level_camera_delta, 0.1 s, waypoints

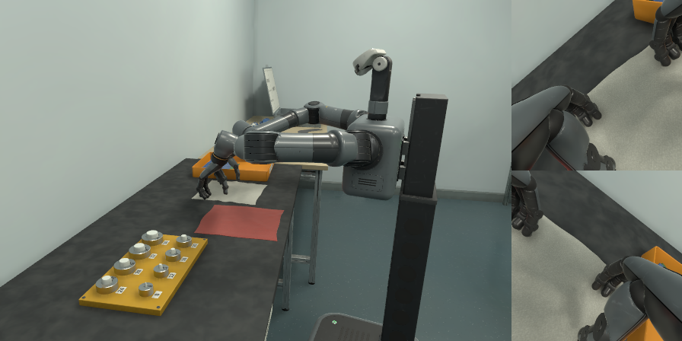R -106 497 1568, 24 96 -11, -95 26 16, 57, tips 17 10 124, 27 84 124, 6 84 124, -16 84 121. L -146 497 1396, 26 97 0, 93 -25 -28, 58, tips 17 -9 123, 27 -84 124, 6 -84 125, -16 -84 121. Base. Camera 523, 0 28 96, 100 -2 0

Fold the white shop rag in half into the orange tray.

R492504502499500499505t500500500i500500500m500512501r500500500 L490504499500500499506t500500500i500500500m500488501r500500500 B499500500
